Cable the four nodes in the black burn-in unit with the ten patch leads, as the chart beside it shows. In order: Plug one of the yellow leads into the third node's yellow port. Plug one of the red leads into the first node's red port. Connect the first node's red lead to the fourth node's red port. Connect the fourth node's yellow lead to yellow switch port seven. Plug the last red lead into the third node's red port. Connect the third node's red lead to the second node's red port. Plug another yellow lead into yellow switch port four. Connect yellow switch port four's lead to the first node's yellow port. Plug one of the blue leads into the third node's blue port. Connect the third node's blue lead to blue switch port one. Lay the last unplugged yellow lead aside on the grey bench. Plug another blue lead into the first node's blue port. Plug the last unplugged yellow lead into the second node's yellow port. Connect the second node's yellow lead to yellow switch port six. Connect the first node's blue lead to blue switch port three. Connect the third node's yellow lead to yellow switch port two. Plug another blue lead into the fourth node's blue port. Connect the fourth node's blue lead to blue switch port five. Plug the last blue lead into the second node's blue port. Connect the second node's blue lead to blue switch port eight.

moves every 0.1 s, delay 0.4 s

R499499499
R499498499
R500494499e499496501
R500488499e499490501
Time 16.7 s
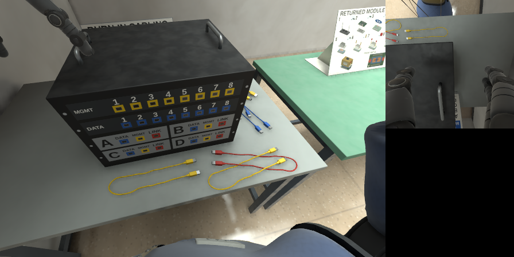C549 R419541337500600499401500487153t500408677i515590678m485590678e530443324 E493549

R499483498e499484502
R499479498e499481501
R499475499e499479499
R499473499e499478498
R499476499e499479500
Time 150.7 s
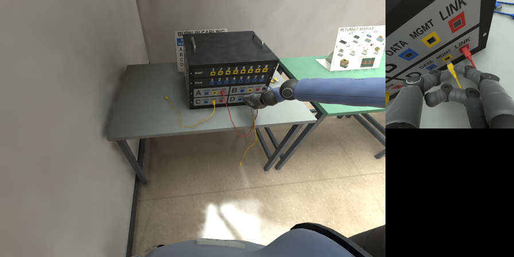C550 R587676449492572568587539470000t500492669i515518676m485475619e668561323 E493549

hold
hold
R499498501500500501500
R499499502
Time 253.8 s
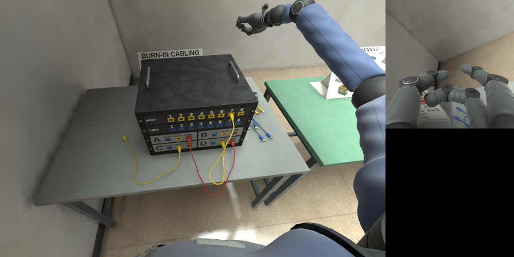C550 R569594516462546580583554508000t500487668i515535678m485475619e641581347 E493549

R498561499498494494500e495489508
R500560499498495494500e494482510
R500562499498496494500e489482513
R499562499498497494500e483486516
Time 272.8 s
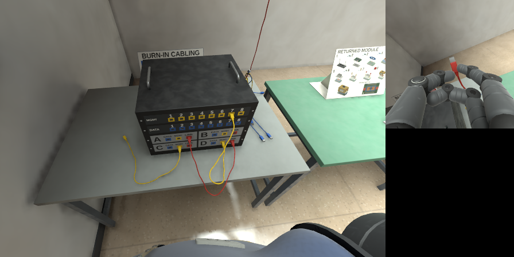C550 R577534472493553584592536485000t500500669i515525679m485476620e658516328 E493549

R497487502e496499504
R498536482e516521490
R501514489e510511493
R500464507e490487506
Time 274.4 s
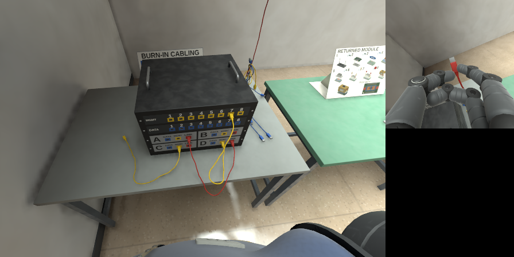C550 R577520474493554584592536485000t500500669i515525679m485476620e654509329 E493549

hold
R498498498
hold
hold
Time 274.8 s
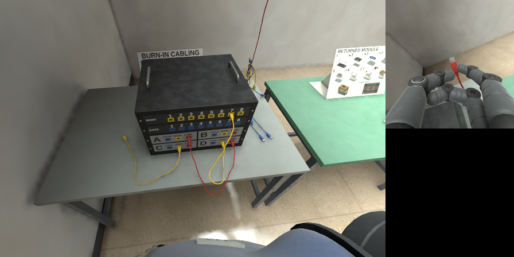C550 R576520474493554584592536485000t500500669i515525679m485476620e654509329 E493549

hold
hold
hold
hold
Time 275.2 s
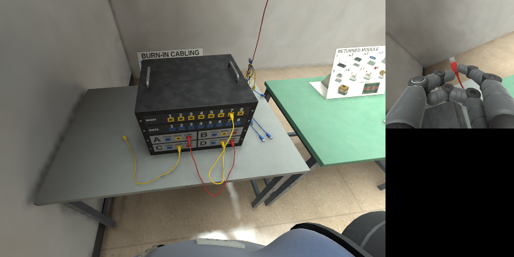C550 R576520474493554584592536485000t500500669i515525679m485476620e654509329 E493549

hold
hold
R498498498
R497498498 B500499500
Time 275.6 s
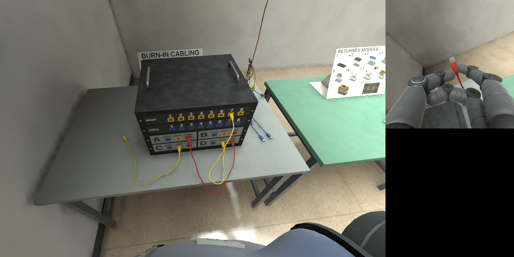C550 R576520474493554584592536485000t500500669i515525679m485476620e654509329 E493549

R496498498 B500498500
R496498498 B500497500
R496498498 B500496500
R495497498 B500495500
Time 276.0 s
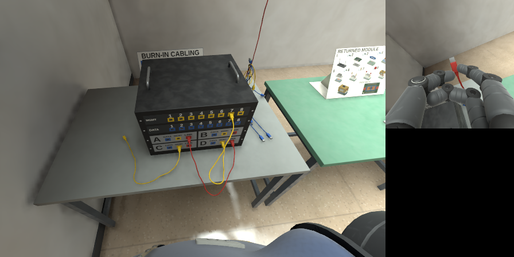C550 R576520474493554584592536485000t500500669i515525679m485476620e654509329 E493549

R493497497 B500495500
R492498497 B500495500
R492498497 B500494500
R491498497 B500493500
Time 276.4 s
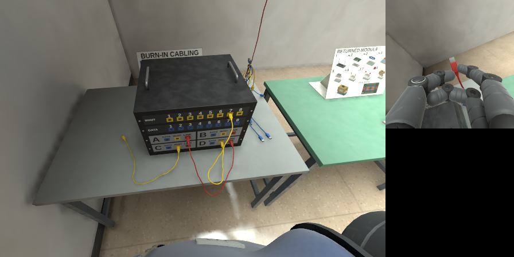C550 R575520474493554584592536485000t500500669i515525679m485476620e653509330 E493549

R491498497 B500492500
R490498498 B500491500
R490497497 B500491500
R489497497 B500491500
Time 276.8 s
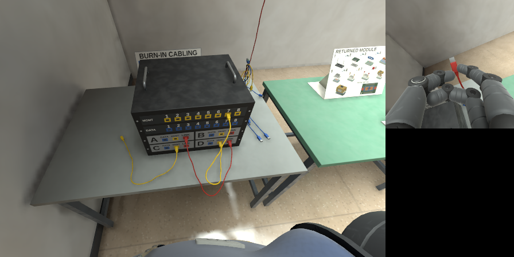C550 R573520473493554584592535485000t500500669i515525679m485476620e652508331 E493549

R488497497 B500490500
R487498497 B500489500
R487498496 B500488500
R487498496 B500488500
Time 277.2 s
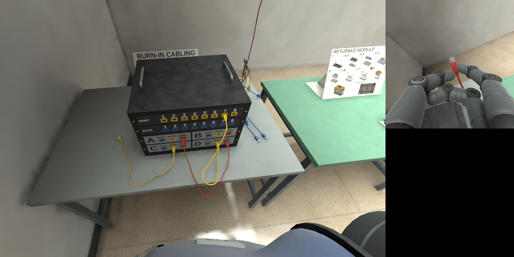C550 R569520473493554584592535485000t500500669i515525679m485476620e650508332 E493549

R487498497 B500487500
R485498497 B500487500
R485497497 B500486500
R485498496 B500486500
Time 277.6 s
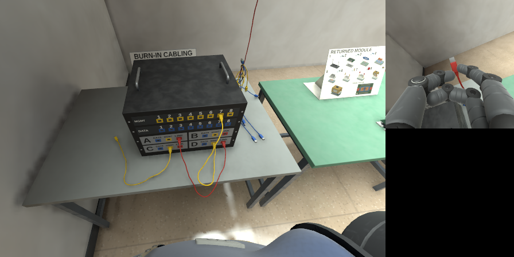C550 R565520473493554584592536485000t500500669i515525679m485476620e649507334 E493549

R484498496e495497504 B500486500
R483498496 B500485500
R484497496 B500485500
R483498496 B500484500
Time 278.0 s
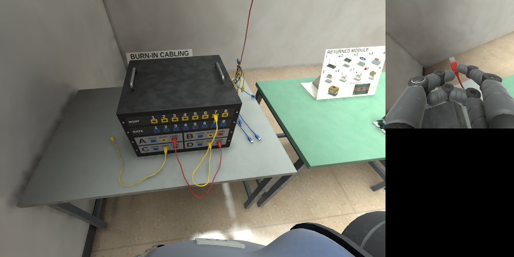C550 R559520472493554584592535485000t500500669i515525679m485476620e645505336 E493549

R482498497 B500484500
R482498496 B500483500
R483498496 B500483500
R482497496 B500483500
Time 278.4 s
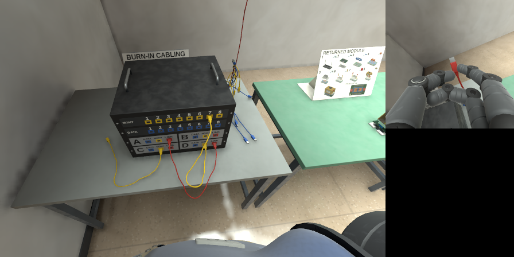C550 R553520471493554584592535485000t500500669i515525679m485476620e643504338 E493549

R481498496 B500483500
R480498496 B500483500
R482498496 B500483500
R481497496 B500482500
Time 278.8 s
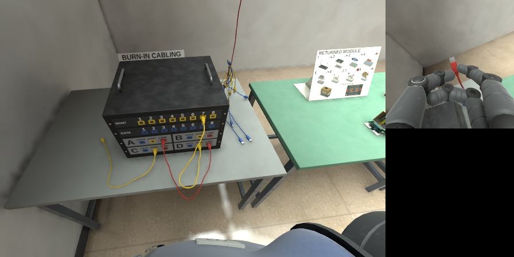C550 R545520470493554584592536485000t500500669i515525679m485476620e638502340 E493549

R482498496e491496504 B500482500
R481498496 B500482500
R481498495 B500482500
R481498496 B500482500
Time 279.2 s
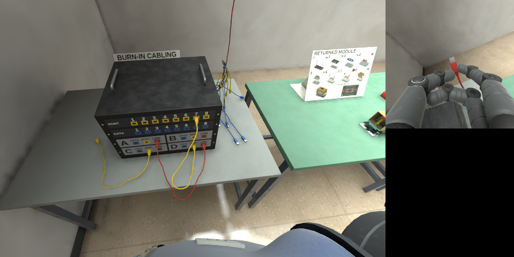C550 R538520469493554584592535485000t500500669i515525679m485476620e633500343 E493549

R481498496 B500482500
R480498496 B500482500
R481498496 B500482500
R482498496 B500483500
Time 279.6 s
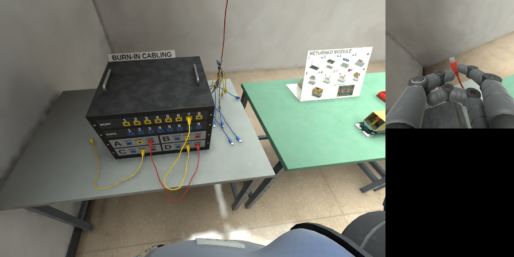C550 R530520468493554584592535485000t500500669i515525679m485476620e628497345 E493549

R481498496 B500482500
R481498496 B500482500
R482498496 B500483500
R482498496 B500483500
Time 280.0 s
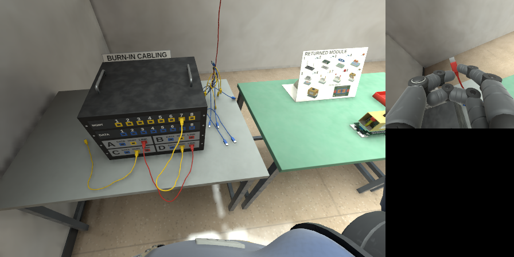C550 R523520467493554584592535485000t500500669i515525679m485476620e623496348 E493549

R482497496 B500483500
R482497496 B500484500
R483498496 B500484500
R483498496e491498504 B500484500
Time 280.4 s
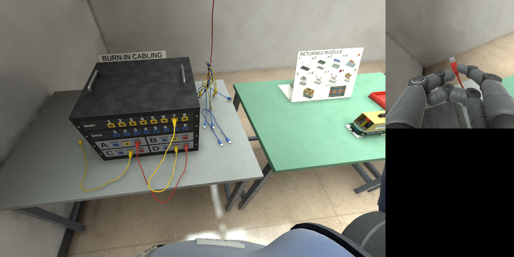C550 R515520466493554584592535485000t500500669i515525679m485476620e617494351 E493549

R483498496e491498503 B500484500
R484498496e491499504 B500485500
R485499496500500500500e491500504 B500486500
R484498496 B500486500
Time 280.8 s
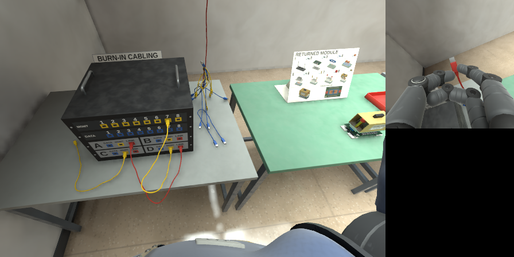C550 R509520465493554584592535485000t500500669i515525679m485476620e612492353 E493549

R484499496 B500486500
R486498497 B500486500
R487498497 B500487500
R487498497 B500488500
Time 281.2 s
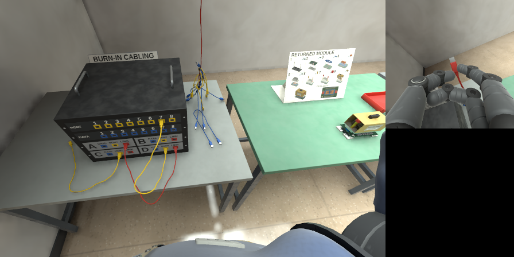C550 R502520464493554584592536485000t500500669i515525679m485476620e607490354 E493549

R487498496 B500489500
R487498496 B500489500
R487498497 B500489500
R489498497 B500490500
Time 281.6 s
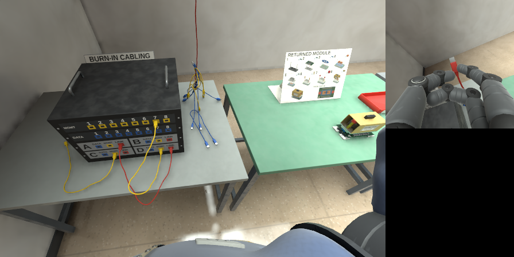C550 R497520464493554584592536485000t500500669i515525679m485476620e602489355 E493549

R490498497 B500491500
R491498497 B500491500
R491498497 B500492500
R492498497 B500493500
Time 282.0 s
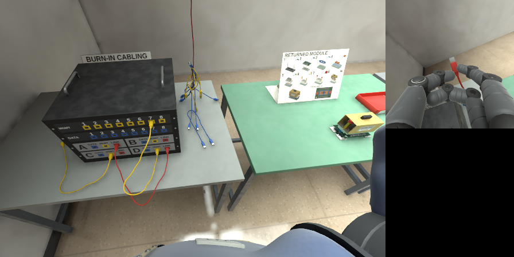C550 R492520463493554584592536485000t500500669i515525679m485476620e599488356 E493549

R491498497 B500493500
R492499497 B500494500
R494499498 B500495500
R494498498 B500495500
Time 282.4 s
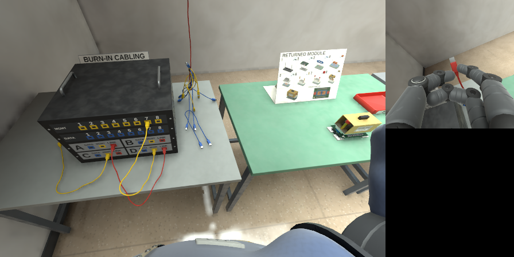C550 R489520463493554584592536485000t500500669i515525679m485476620e596487357 E493549

R495498498 B500496500
R496498498 B500497500
B500498500
R497498497 B500498500
